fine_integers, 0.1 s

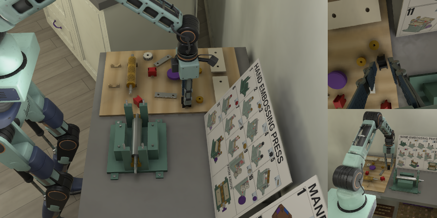R 635 -56 63, 0 0 -100, 11 -99 0, 34. Base. Camera 575 -966 1046, -1 65 -76, 100 -2 -3
63530,-5635,6337,-31342,-1788,74,3358,0,0,0

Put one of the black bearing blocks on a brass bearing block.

63530,-5636,5337,-31343,-1784,64,3359,-1,22,-1
